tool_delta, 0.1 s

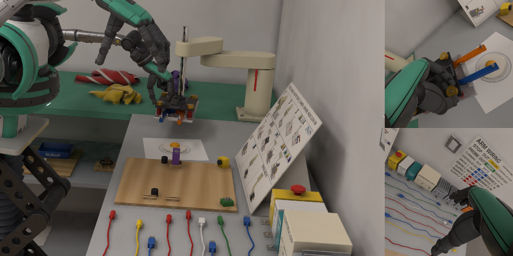R -94 258 1175, 0 100 0, 100 0 -7, 96, tips 15 -12 123, 21 106 124, 4 106 125, -13 107 122, -28 104 102. L -64 581 2076, 0 100 2, -100 0 -2, 17, tips 16 -30 124, 24 -62 125, 6 -62 125, -10 -42 56, -22 -42 51. Base. Camera 713, 2 31 95, 100 -8 0

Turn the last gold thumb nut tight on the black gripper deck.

R500500499500500500500t500500500i500500500m500500500r500500500l500500500 L500500498500501501501t500501500i500499500m500499500r501501501l500501500 B500500500
